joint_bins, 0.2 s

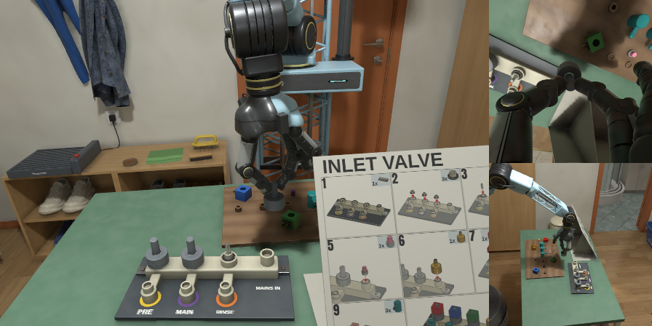R joints 28 46 31 91 -23 53 -108, 777 -72 161, -4 7 -100, -47 88 8, 9, tips 0 -17 175, 30 95 176, 0 15 178, -30 95 176. Torso joints 555. Base. Camera 1335 -63 458, -90 -10 -42, -9 99 -6

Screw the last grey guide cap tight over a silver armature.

133 143 134 101 118 146 85 0 128 128 128 128 128 128 128 128 128 128 128 128 128 128 128 128
